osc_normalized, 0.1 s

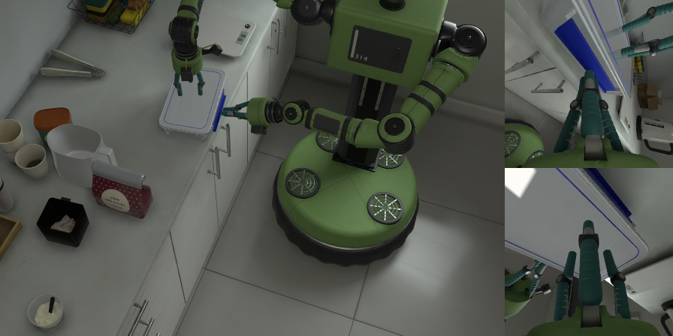R 293 -491 84, 0 0 -100, -14 -99 0, 54. L 311 -372 41, 0 -91 -40, 0 -40 91, 2. Camera 1379 86 1500, -52 -18 -83, -34 94 1

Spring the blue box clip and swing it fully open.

[0.000, -0.002, 0.005, 0.000, 0.000, 0.000, -0.05, -0.008, 0.088, 0.035, 0.000, 0.000, 0.000, 0.99]
